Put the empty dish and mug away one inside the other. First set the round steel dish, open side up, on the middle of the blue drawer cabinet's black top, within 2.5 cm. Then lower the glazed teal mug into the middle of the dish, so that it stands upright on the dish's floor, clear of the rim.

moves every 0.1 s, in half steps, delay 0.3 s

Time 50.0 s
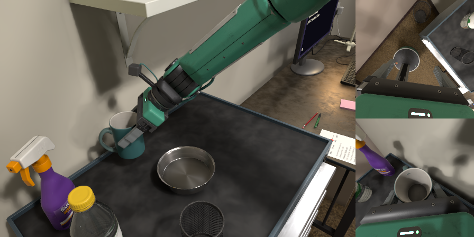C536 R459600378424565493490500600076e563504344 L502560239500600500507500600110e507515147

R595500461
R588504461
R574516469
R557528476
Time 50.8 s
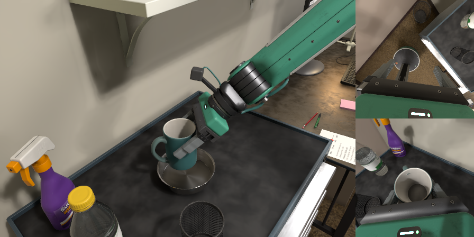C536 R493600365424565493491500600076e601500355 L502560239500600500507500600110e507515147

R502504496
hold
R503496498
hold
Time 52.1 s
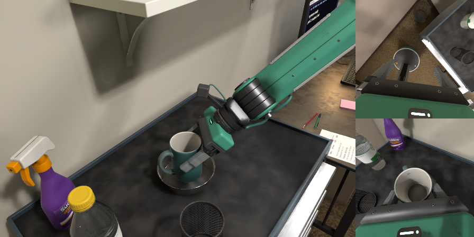C536 R495609365424565493491500600076e605510361 L502560239500600500507500600110e507515147

hold
hold
hold
R505496496
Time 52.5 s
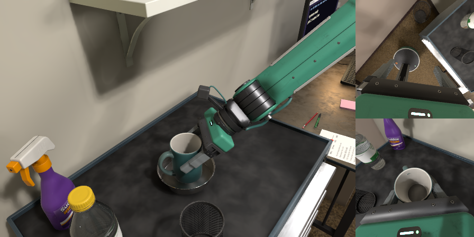C536 R495610364424565493491500600076e605510361 L502560239500600500507500600110e507515147

hold
R503496498500500500534
hold
hold
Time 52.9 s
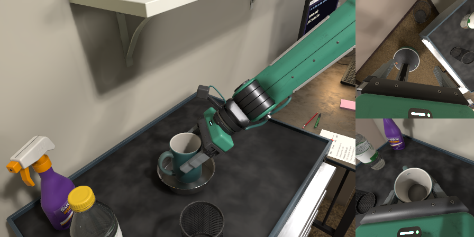C536 R495610365424565493491500600076e605510361 L502560239500600500507500600110e507515147

hold
hold
hold
hold
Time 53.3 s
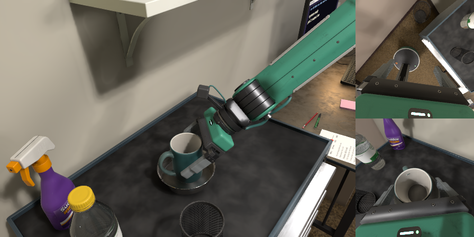C536 R495610365424565493491500600110e605510360 L502560239500600500507500600110e507515147

hold
R512488496
R524476500
R544458500
R564444503
R580444504
R588450505
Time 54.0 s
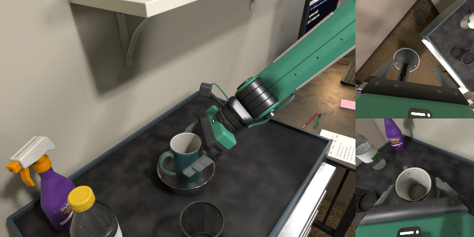C536 R497608365424565493491500600110e607508359 L502560239500600500507500600110e507515147

R581462506
R566472506
R547484503
R530490500
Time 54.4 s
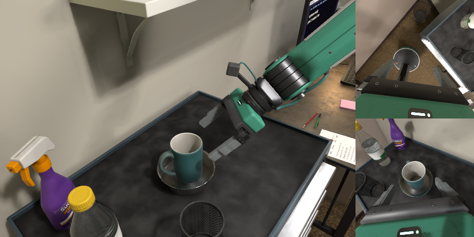C536 R513597366424565493491500600110e617494351 L502560239500600500507500600110e507515147

R514494499
hold
hold
hold
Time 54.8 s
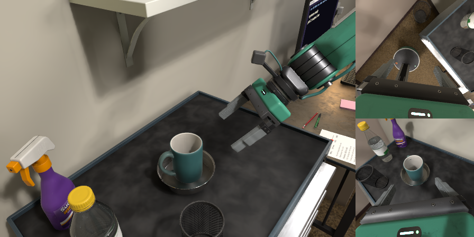C536 R523593367424565493491500600110e622488346 L502560239500600500507500600110e507515147

hold
hold
hold
hold
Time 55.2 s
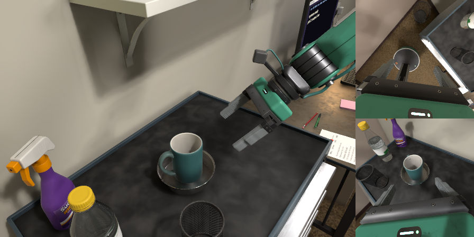C536 R524593367424565493490500600110e622487345 L502560239500600500507500600110e507515147

hold
hold
hold
hold
